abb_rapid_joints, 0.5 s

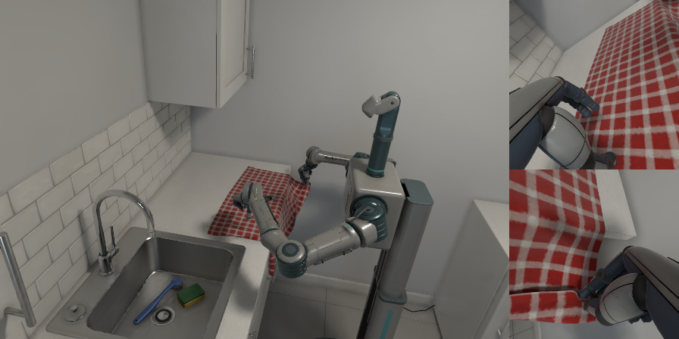R joints 117 134 59 130 -108 -102 80, 278 -530 904, -26 -1 -97, 61 -77 -16, 0, tips 17 43 122, 26 49 119, 7 49 124, -8 28 65, -17 31 56. L joints 72 36 106 103 -87 -62 18, 526 -58 986, 5 -13 -99, -45 88 -14, 60, tips 15 -10 122, 24 -85 123, 7 -85 123, -8 -32 78, -18 -32 70. Torso joints 841. Camera 317 1232 1881, 12 -88 -47, -98 -17 5
T_ROB_R: MoveAbsJ [117.1,134.0,58.6,130.4,-108.1,-101.8,79.7], vmax, fine, tool0;
T_ROB_R: g_MoveTo 0.0;
T_ROB_R: Set_thumb [17.2,43.1,122.4];
T_ROB_R: Set_index [26.0,49.0,119.4];
T_ROB_R: Set_middle [6.6,48.8,123.8];
T_ROB_R: Set_ring [-8.2,28.3,64.6];
T_ROB_R: Set_little [-16.8,31.1,56.1];
T_ROB_L: MoveAbsJ [71.7,36.0,105.7,102.9,-86.6,-61.7,17.7], vmax, fine, tool0;
T_ROB_L: g_MoveTo 60.1;
T_ROB_L: Set_thumb [15.2,-9.9,122.0];
T_ROB_L: Set_index [23.9,-84.8,122.7];
T_ROB_L: Set_middle [6.6,-85.0,122.9];
T_ROB_L: Set_ring [-8.4,-31.7,78.4];
T_ROB_L: Set_little [-18.2,-32.5,70.4];
Set_torso [841.0];

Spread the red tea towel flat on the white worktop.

T_ROB_R: MoveAbsJ [117.1,134.1,58.8,130.5,-107.8,-101.9,79.6], vmax, fine, tool0;
T_ROB_R: Set_thumb [20.1,73.5,104.7];
T_ROB_R: Set_index [18.9,36.9,113.7];
T_ROB_R: Set_middle [3.7,32.5,114.2];
T_ROB_R: Set_ring [-8.4,28.4,63.7];
T_ROB_R: Set_little [-16.1,31.1,56.8];
T_ROB_L: MoveAbsJ [70.0,27.4,102.8,90.9,-95.4,-55.9,19.7], vmax, fine, tool0;
T_ROB_L: g_MoveTo 60.7;
T_ROB_L: Set_thumb [15.3,-9.8,122.0];
T_ROB_L: Set_index [24.2,-85.2,123.3];
T_ROB_L: Set_ring [-8.5,-31.3,77.8];
T_ROB_L: Set_little [-18.2,-32.2,70.0];
Set_torso [840.2];
